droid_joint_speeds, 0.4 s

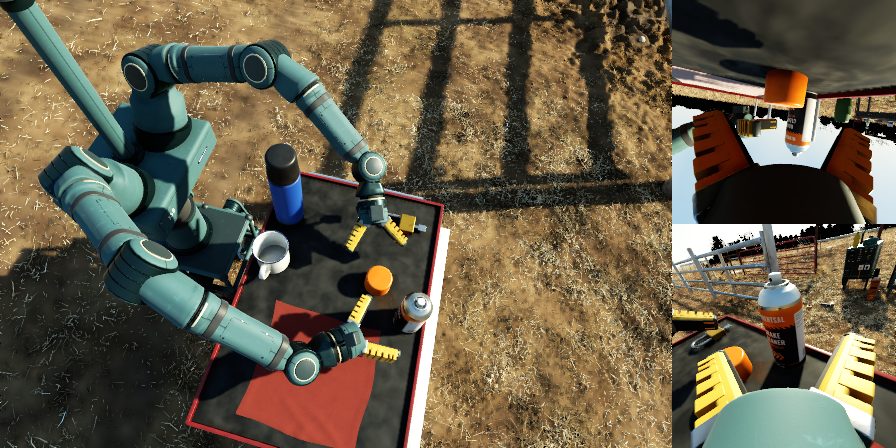R joints 27 60 9 58 75 49 56, 806 -303 98, 76 63 -16, 64 -77 0, 87. L joints -8 68 7 59 49 35 81, 755 -122 73, 33 -81 -49, 93 38 0, 87. Torso joints 150. Camera 738 -527 936, -10 46 -88, 97 25 2

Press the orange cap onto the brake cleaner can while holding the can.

[-0.22, 0.37, -0.07, -0.60, -0.11, -0.05, 0.30, 0.00, -0.16, 0.40, -0.10, -0.58, -0.06, 0.09, 0.23, 0.00, 0.000]
